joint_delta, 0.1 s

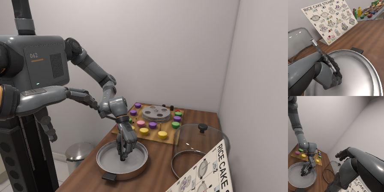R joints -7 46 35 130 109 -80 -34, 435 -290 332, 25 44 -86, 44 75 50, 96, tips 17 -13 122, 29 106 123, 6 107 125, -18 107 121. L joints 29 35 -63 109 26 -55 52, 474 -44 35, -17 -21 -96, -88 47 5, 8, tips 16 -30 124, 25 -63 125, 6 -44 66, -13 -42 59. Torso joints 761. Base. Camera 705 -627 544, -22 91 -35, 97 24 1

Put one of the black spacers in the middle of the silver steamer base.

L500501500501500500500499t499500500i500501500m500499499r500499499 B500500500
